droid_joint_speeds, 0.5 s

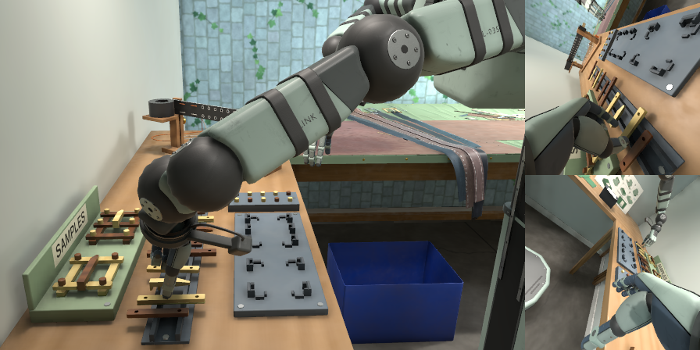R joints 104 77 46 131 30 1 -116, 328 -208 67, -1 0 -100, 36 93 0, 81, tips 13 -10 103, 18 89 104, 3 90 105, -11 90 102. L joints 85 26 -17 28 -73 -27 -59, 580 316 48, 21 2 -98, -10 100 -1, 11, tips 13 -23 104, 13 -56 105, 5 -37 62, -9 -34 56. Torso joints 817. Base. Camera 440 859 399, 3 -94 -34, -100 -3 1

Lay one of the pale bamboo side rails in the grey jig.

[0.00, 0.00, 0.00, 0.00, 0.00, 0.00, 0.00, 0.00, 0.000, 0.000, 0.000, 0.000, 0.000, 0.000, 0.000, 0.000, 0.000, 0.000, 0.000, 0.000, -0.13, 0.06, 0.28, -0.14, 0.06, -0.21, -0.07, 0.87, 0.000, 0.000, 0.000, 0.000, 0.000, 0.000, 0.000, 0.000, 0.000, 0.000, 0.000, 0.000, 0.000, 0.000, 0.000, 0.000]
